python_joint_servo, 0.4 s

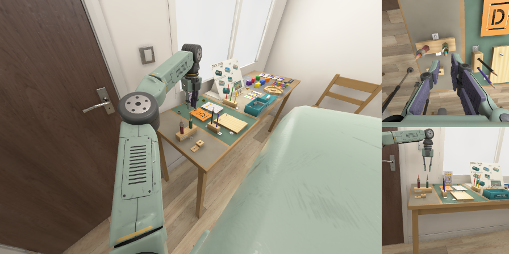R joints 29 110 92 46 74 103 -65, 621 -524 197, 0 0 -100, -19 -98 0, 22. Torso joints 611. Base. Camera 213 -64 552, 52 -58 -63, -75 -67 0
arm.servo_j([0.500, 1.928, 1.605, 0.809, 1.289, 1.791, -1.140])
arm.gripper.move(0.022)
torso.move(0.611)
base.move(0.000, 0.000, 0.000)

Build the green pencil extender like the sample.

arm.servo_j([0.499, 1.927, 1.604, 0.808, 1.289, 1.790, -1.138])
base.move(0.043, 0.009, -0.038)
